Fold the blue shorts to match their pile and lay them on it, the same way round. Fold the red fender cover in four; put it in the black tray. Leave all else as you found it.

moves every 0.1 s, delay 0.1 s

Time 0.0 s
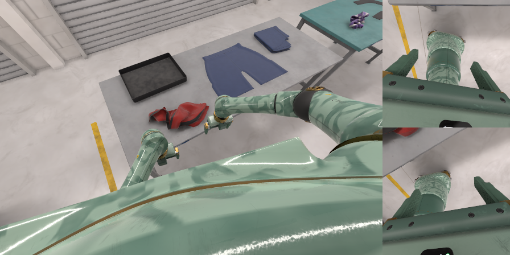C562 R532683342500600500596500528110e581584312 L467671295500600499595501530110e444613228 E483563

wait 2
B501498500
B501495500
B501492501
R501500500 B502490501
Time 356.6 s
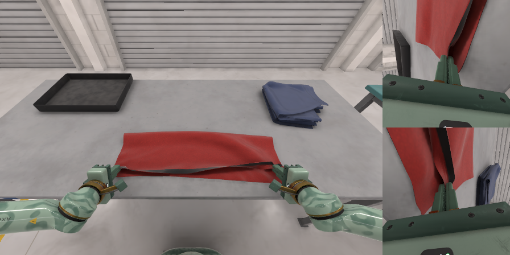C549 R579634318499559581499419559004e632564242 L427634317499559581501581441002e368565254 E500549

R500500491500501501500 L499500497
R500500490 L499500497
R500500491 L499500497
R500500492 L499500497
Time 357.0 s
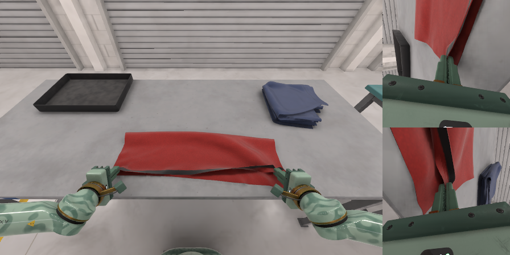C549 R579634314499559581500419559004e633564240 L427634316499559581501581441002e368565254 E500549

R500500495
L500499499
hold
hold
hold
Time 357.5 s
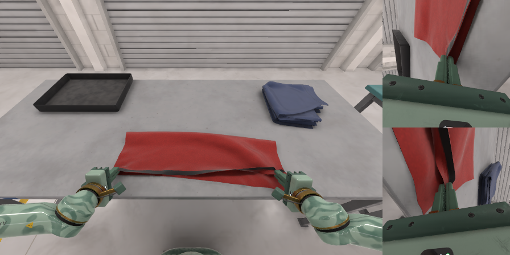C549 R579634312499559581500419559004e633563240 L426634315499559581501581441002e368565253 E500549

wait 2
R501499499500500500506 L500500500501501500510
L500500500501501501507
R500500499500499500505 L500500500500500501508
R500499499 L500499500500500500500
R501498499 L500497499
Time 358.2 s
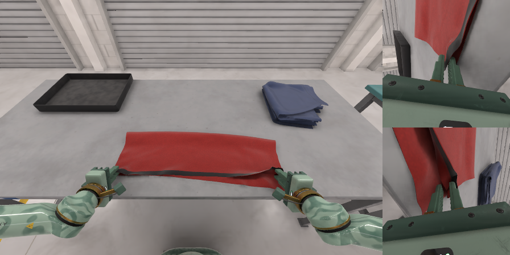C549 R579634312499559581500419559014e633563239 L426635315499559581500581441014e368565253 E500549

R500496497 L500496496
R500494494 L500494494
R500493490 L500492491
R500491487 L500491488500500500503
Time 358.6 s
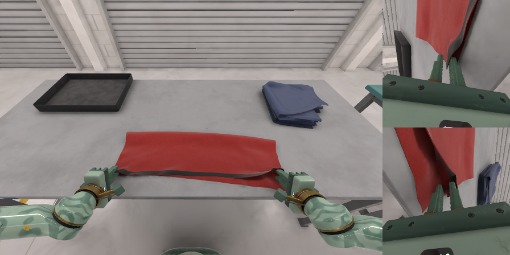C549 R579633311499559581499419559014e634561239 L426633314500558581500581442014e367564252 E500549

R500489485 L500490485
R500488484500500500506 L500488483500500500503
R500487483 L500487482
R501487484 L500488483
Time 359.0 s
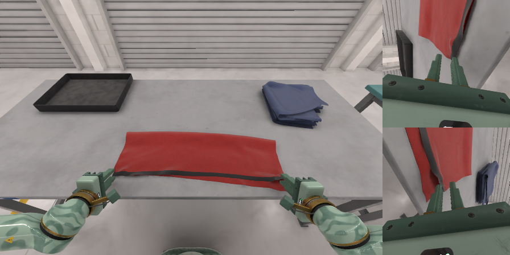C549 R579629304499559581499419559020e635556237 L427628307500559581500581441020e365562248 E500549

R500492490 L500492490
L500497497
R500500500
hold
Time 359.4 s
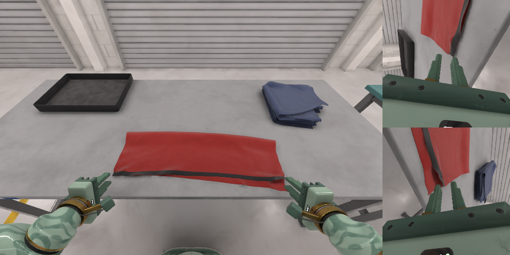C549 R579625300499559581499419559020e636552235 L427625303500559581500581441020e364560246 E500549

R500501499501501500497
R501504500502501500500
R501507501503500499500
R501510501505500499500
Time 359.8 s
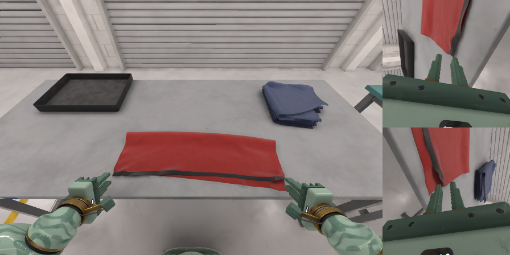C549 R580626300499558582500418558017e636553235 L427625303500559581500581441020e364560246 E500549

R501511502506500500500
R501511505506500500500
R501510506505500500500
R501508509505500500500
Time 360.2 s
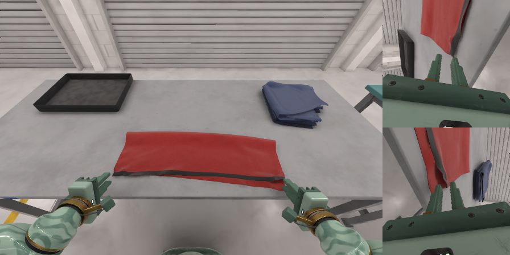C549 R580631301500551586499414551017e635559235 L427625303500559581500581441020e364560246 E500549

R501506511504500500500
R501503513
R500501513
R500500513
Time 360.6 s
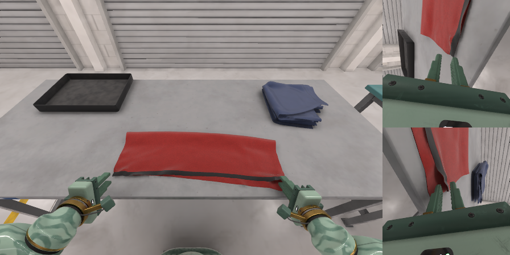C549 R581633306499546589499411546017e633563236 L427625303500559581500581441020e364560246 E500549

R500499512
R500499509
R500500506
R500500504
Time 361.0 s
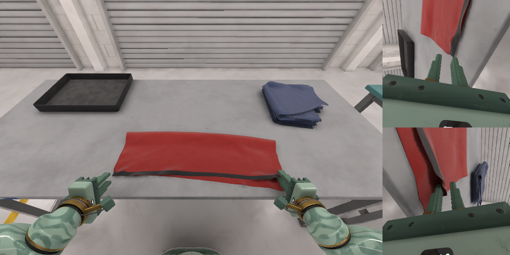C549 R580633311500547589499411547017e633565238 L427625303500559581500581441020e364560246 E500549

hold
hold
hold
R500500501498500500500
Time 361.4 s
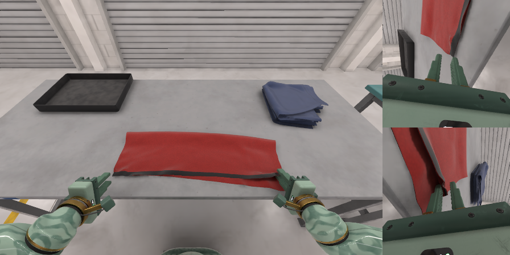C549 R580634312500547589499411547017e633565238 L427625303500559581500581441020e364560246 E500549

R500500503496500501495
R500500503496500501500
R500500501497500500500
hold
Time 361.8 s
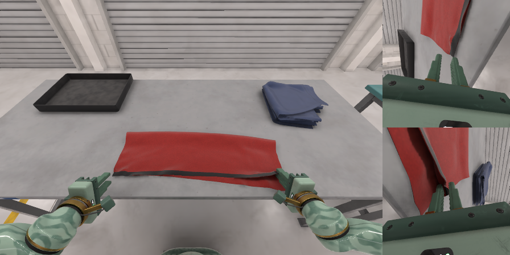C549 R580634313499551586500414551012e633564238 L427625303500559581500581441020e364560246 E500549

hold
hold
R500500500500500500488
hold
hold
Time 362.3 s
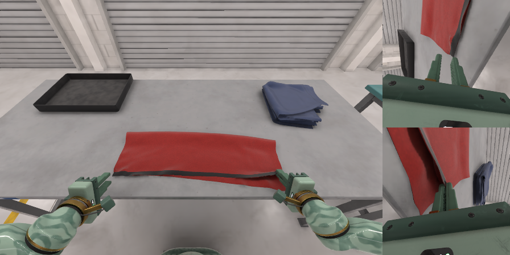C549 R580634313499551586500414551003e633564239 L427625303500559581500581441020e364560246 E500549

hold
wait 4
R500493500498500500500
R500485501495500500500
R500478504493500500500
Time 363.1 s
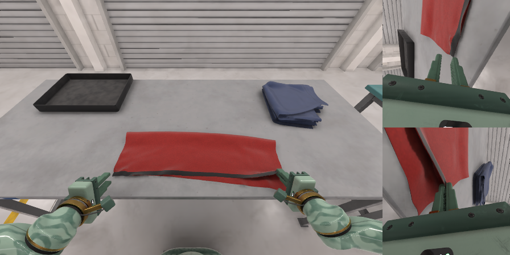C549 R580632313499553585500415553003e633563239 L427625303500559581500581441020e364560246 E500549

R499473506492500500500
R499472507491500500500
R499472508491499500500
R499473510490499500500
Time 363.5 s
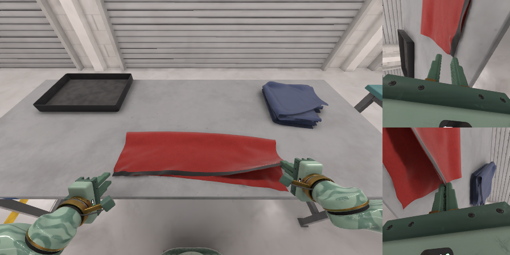C549 R580620316500563577500423563003e635555239 L427625303500559581500581441020e364560246 E500549

R499474511489500499500
R498475513488500500500
R498476515488500500500
R499476517488500500500
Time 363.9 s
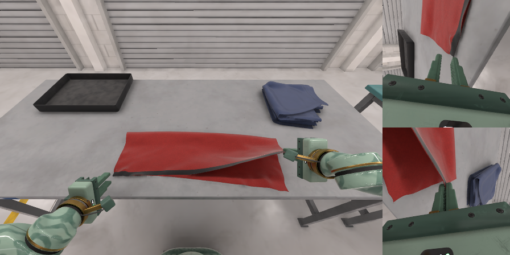C549 R580609322499575566499434575003e636550242 L427625303500559581500581441020e364560246 E500549

R498478517488500500500e495506522
R498480518488501500500e493506527
R498481519488501500500
R497482521489500500500
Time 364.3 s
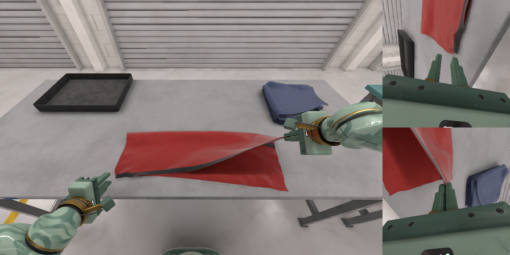C549 R579599329500586552499448586003e633552251 L427625303500559581500581441020e364560246 E500549

R497483521489500500500
R498485521490500500500
R498487520491500500500
R498491516493500500500
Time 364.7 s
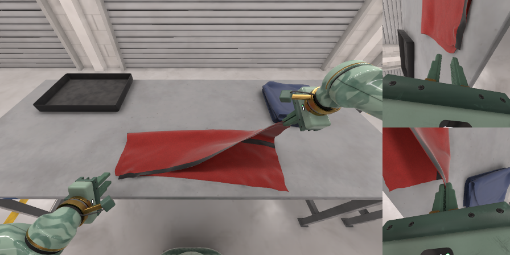C549 R578592339499593537499463593002e628555265 L427625303499559581500581441020e364560246 E500549

R499493511495500500500
R500496505
hold
hold
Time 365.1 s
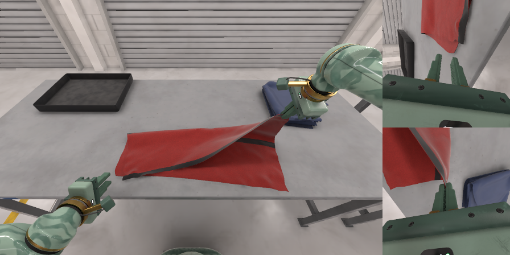C549 R577590343499595531499469595002e624554273 L427625303500559581500581441020e364560246 E500549

hold
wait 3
R500498500 L500498499
R500492499e499490500 L500492499e500499489
R500483499e499480499 L500485500e500495480
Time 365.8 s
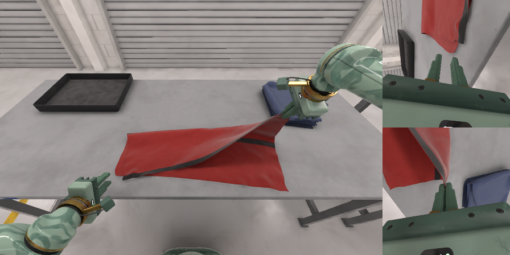C549 R577590343499595531499469595002e624554272 L427625303500559581500581441020e364560245 E500549

R500478498e498476498 L500480499e501491478
R499482499e497479498 L500482499e502492480
R500489501e498485499 L500489500e502497482
R501497501 L500496500e502503487
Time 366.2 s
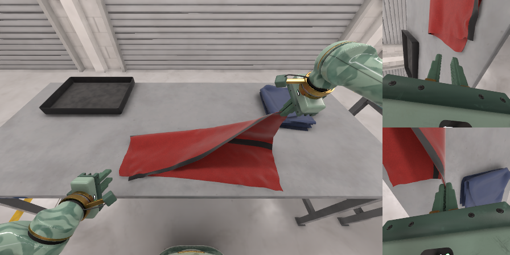C549 R577590346499595531499469595002e623554275 L427625306500559581499581441020e364565240 E500549

hold
hold
hold
R500499499499500500500
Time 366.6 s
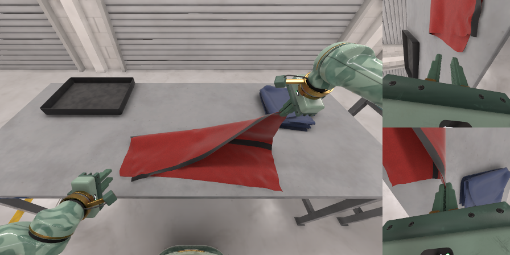C549 R577590346499595531499469595002e623553275 L427625306500559581499581441020e365566237 E500549

hold
hold
hold
R499500494
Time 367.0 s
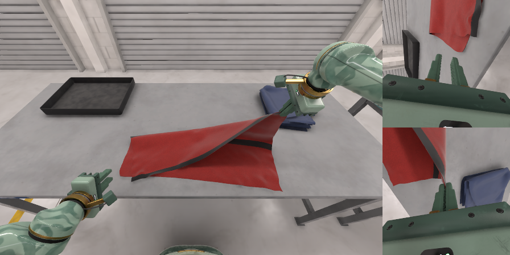C549 R577590346499595531499469595002e623553275 L427625306500559581499581441020e365566237 E500549

R498502489501500500500
R498505483
R497506480501500500500
R498508479
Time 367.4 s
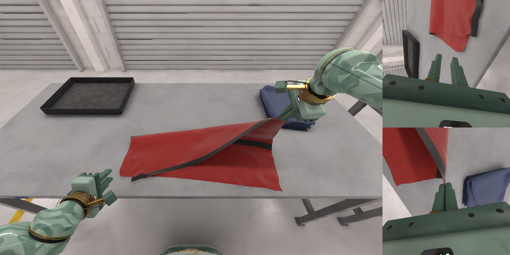C549 R577592341500595532499468595002e625553272 L427625306500559581499581441020e365566237 E500549

R498509480501500500500
R499510480502500500500
R500510482502500500500
R501511483503500500500
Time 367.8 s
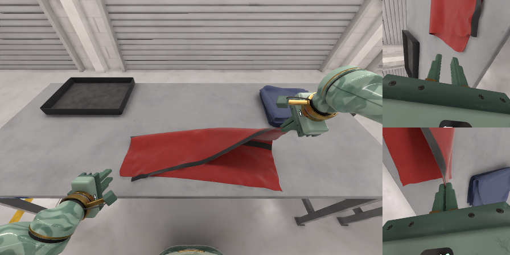C549 R576596332500594535499465594002e628553266 L427625306500559581499581441020e365566237 E500549

R501512483503500500500
R502513483503500500500
R503514484503500500500
R503515486503500500500
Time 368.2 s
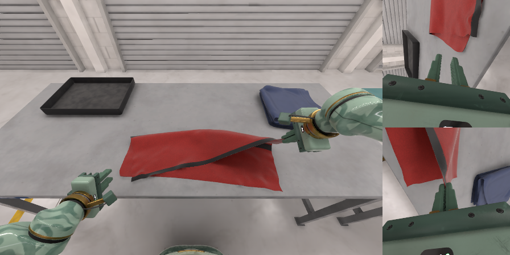C549 R577602325500592539499461592002e631553258 L427625306500559581499581441020e365566237 E500549

R503514488503500500500
R503511491
R502507494502500500500
R501504497
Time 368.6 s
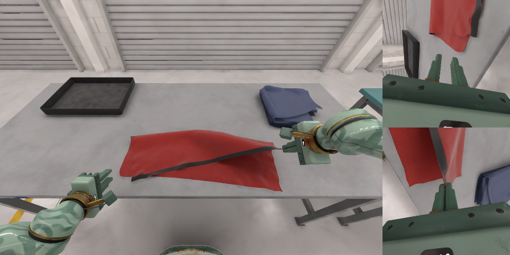C549 R578607321500591542499458591002e633552252 L427625306500559581499581441020e365566237 E500549

hold
hold
hold
hold
R500503496501500500500 L501501500500499500488
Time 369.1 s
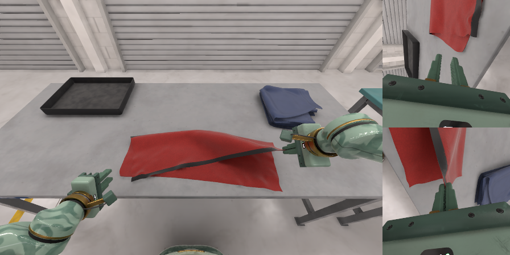C549 R578608320500590543499457590002e634552251 L427625306500559581499581441020e365566237 E500549

R501508493503500500500 L503503501
R502512490505500501500 L505505502
R501515488506500501500 L506506503
R502516488506500500500 L507506503500500499500
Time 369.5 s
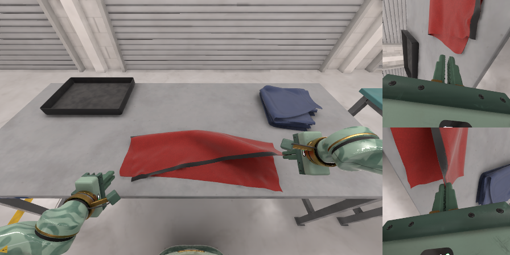C549 R579612317500588548499452588002e635551248 L428627307499559581500581441007e366569237 E500549

R502517488506500500500 L507506503
R501517488507500501500 L507507504
R501517488507500501500 L508507504
R502517489507500500500 L509507503
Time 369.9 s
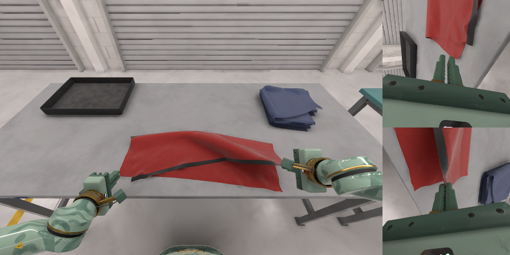C549 R579620312499583556500444583002e636550243 L431630309499559581501581441007e368574238 E500549

R502517490507500500500 L509508504
R501518491508500500500 L510508504
R501518491509500500500 L511509504
R501517491509500500500 L511509504
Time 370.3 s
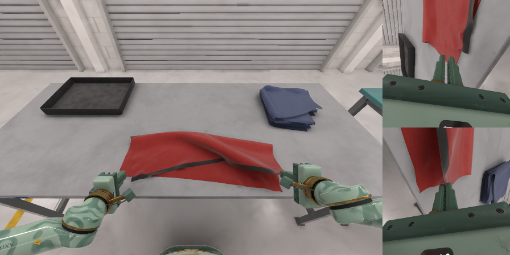C549 R580628308499576565500435576002e636552241 L435634310499559581501581441007e372580239 E500549

R501518492508500500500 L510509504
R500518493508500500500 L509509503
R500518493509500500500 L508510503
R500517494508500500500 L507509502
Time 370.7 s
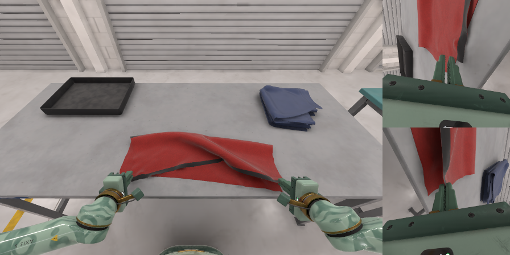C549 R580636304499567574500426567002e635557240 L440638312499559581501581441007e376586240 E500549

R500515496507500500500 L505508501
R500512497505500500500 L504506501
R500509497504500500500 L502505501
hold
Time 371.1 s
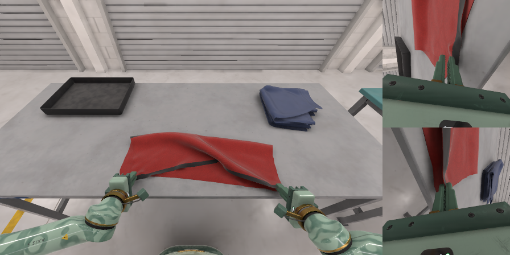C549 R580643303499560580500420560002e633563239 L442642313499559581501581441007e378589241 E500549

hold
hold
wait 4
L500500499
L499502498
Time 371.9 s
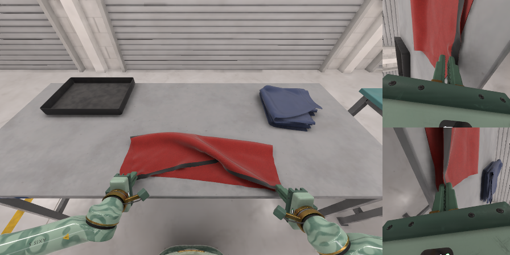C549 R580643302499559581500419559002e633565239 L442642313499559581501581441007e379590241 E500549

L498503497
L498503498
L498503499
L499504499
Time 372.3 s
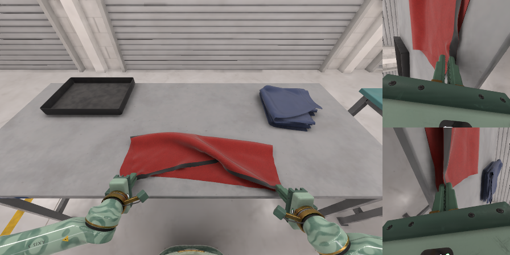C549 R580643303499559581500419559002e633565239 L441643312499559581501581441007e379589240 E500549

L500504499
L500504500
L500505500
L500499500
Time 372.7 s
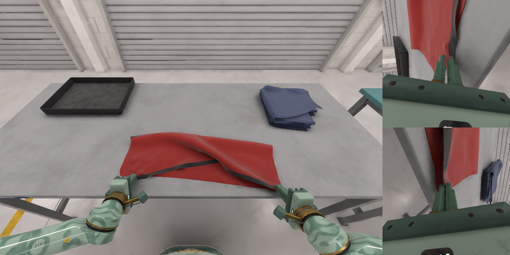C549 R580643303499559581500419559002e633565239 L441645312499558581501581442006e379590240 E500549

L500499500
hold
hold
hold
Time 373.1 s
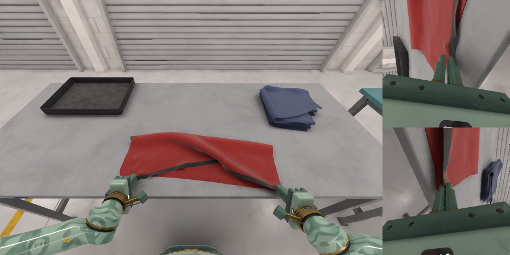C549 R580643302499559581500419559002e633565239 L441644312499559581501581441006e379590240 E500549

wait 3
L500501500
hold
hold
L499501500
L496501500
L493501500
